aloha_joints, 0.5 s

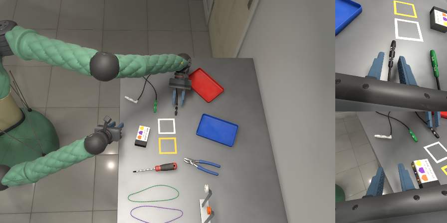R joints 55 -12 -50 81 -101 83 -61, 657 442 96, -36 72 -60, 78 58 24, 30. L joints 109 21 122 84 100 99 -144, 701 775 25, 59 -57 -58, -70 -72 0, 30. Torso joints 581. Camera 1290 106 1505, -34 35 -87, 62 78 7
[1.900, 0.361, 2.124, 1.463, 1.743, 1.729, -2.519, 0.27, 0.954, -0.205, -0.880, 1.412, -1.759, 1.441, -1.056, 0.27, 0.581]

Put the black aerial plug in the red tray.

[1.886, 0.364, 2.137, 1.460, 1.750, 1.723, -2.526, 0.00, 0.954, -0.205, -0.880, 1.413, -1.759, 1.441, -1.056, 0.27, 0.581]
